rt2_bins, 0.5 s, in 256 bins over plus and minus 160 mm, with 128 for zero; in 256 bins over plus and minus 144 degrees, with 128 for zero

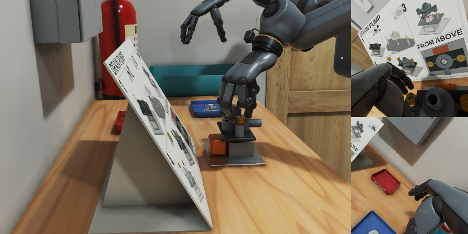R 531 -191 233, 0 0 -100, 100 0 0, 96, tips 17 -13 122, 29 106 123, 6 107 125, -18 107 121. L 570 250 112, -1 0 -100, -90 -44 0, 35, tips 17 -21 123, 26 -73 125, 6 -72 125, -13 -40 67. Camera 859 1059 341, -18 -95 -27, -98 19 -2

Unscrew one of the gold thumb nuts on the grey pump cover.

0 128 128 128 128 128 128 0 128 128 128 128 128 128 128 128 128 128 128 128 126 128 128 128 128 85 160 128 128 128 128 128 128 128 128 128 128 128 128
